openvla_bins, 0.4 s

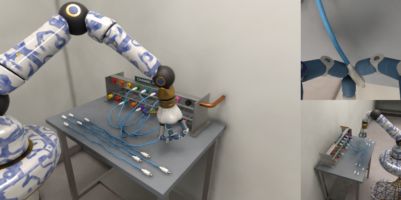R 85 145 777, 17 87 45, 75 -41 52, 10, tips 0 -12 131, 14 7 132, -11 4 131. Base. Camera 511, 0 -91 -41

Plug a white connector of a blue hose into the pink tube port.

132 119 151 119 81 91 0 128 128 128 128 128 128 128 128 128 128 128 128
